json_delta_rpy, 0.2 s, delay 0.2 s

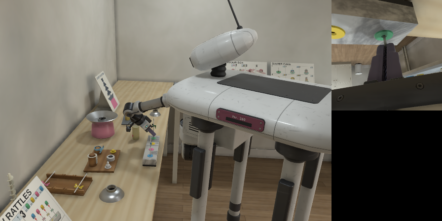R 725 -297 71, -25 -59 -76, 92 -39 0, 3. Base. Camera -301 865 793, 59 -73 -35, -77 -63 2

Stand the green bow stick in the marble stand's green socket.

{"arm": {"position": {"x": 0.9, "y": -0.2, "z": -1.5}, "grip": 0.00}}
